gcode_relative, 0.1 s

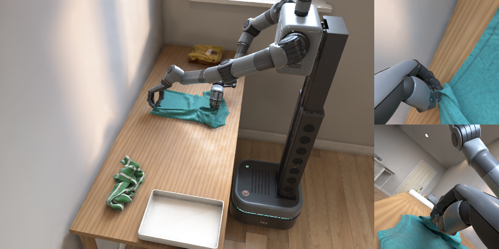R 386 75 60, 3 74 -68, 4 68 74, 0, tips 16 47 120, 24 57 124, 6 56 124, -13 52 121. L 724 101 41, -1 44 -90, -99 15 8, 0, tips 16 -45 120, 25 -59 124, 6 -58 123, -13 -53 121. Base. Camera 292 1527 1208, 13 -74 -66, -98 -18 1

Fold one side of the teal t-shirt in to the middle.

G4 P0
